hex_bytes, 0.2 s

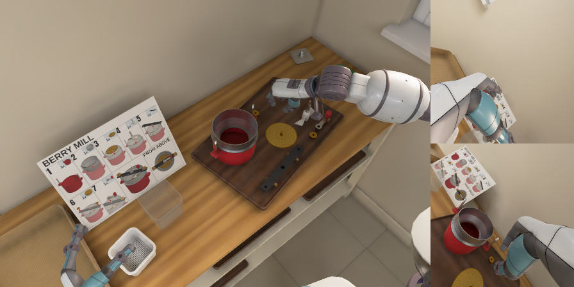R 204 924 798, -4 96 27, -88 -16 45, 15, tips 21 32 154, 23 81 155, 8 54 93. L -282 801 278, 37 -8 93, 92 -12 -38, 119, tips 21 13 152, 30 -130 154, 6 -130 154. Base. Camera 1146, -2 82 57, 100 2 0

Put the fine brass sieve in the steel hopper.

7167648A08B782B678E2380C7D87F48018048008007F980F800800800800800800000800800800800800800800800800800800800
